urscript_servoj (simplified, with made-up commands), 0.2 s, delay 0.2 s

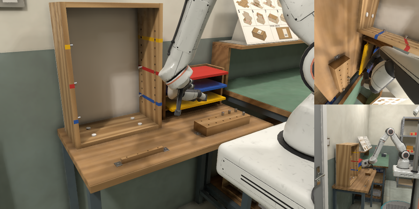R joints -16 31 127 -121 63 53, 577 -97 138, 2 -91 -42, 96 13 -24, 4, tips 24 48 154, 25 85 157, 9 62 105, -14 57 94, -30 56 85. Torso joints 515. Base. Camera -181 561 480, 80 -49 -35, -52 -85 0
servoj([-0.2758, 0.5422, 2.2215, -2.1078, 1.1017, 0.9268])
rq_move(248)
set_thumb([0.024, 0.048, 0.154])
set_index([0.025, 0.085, 0.157])
set_middle([0.009, 0.062, 0.105])
set_ring([-0.014, 0.057, 0.094])
set_little([-0.030, 0.056, 0.085])
set_torso([0.515])
set_base([0.000, 0.000, 0.0000])

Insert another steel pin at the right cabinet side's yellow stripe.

servoj([-0.0939, 0.5811, 2.2417, -2.2809, 1.1028, 1.2779])
rq_move(247)
set_thumb([0.025, 0.049, 0.154])
set_base([0.000, 0.000, -0.0001])
